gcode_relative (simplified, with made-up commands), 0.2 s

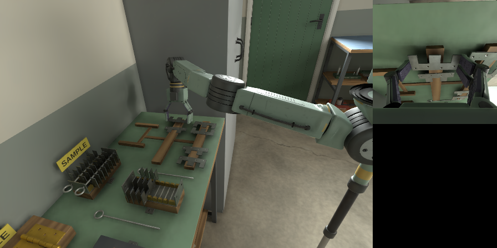R 812 -245 877, -2 27 -96, -100 4 3, 99. Base. Camera 517 495 1356, 28 -80 -54, -96 -28 -9

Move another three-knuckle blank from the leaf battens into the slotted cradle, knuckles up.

G91 G1 X-4.4 Y22.1 Z18.4 A-5.0 B-0.2 C5.0 S87.1
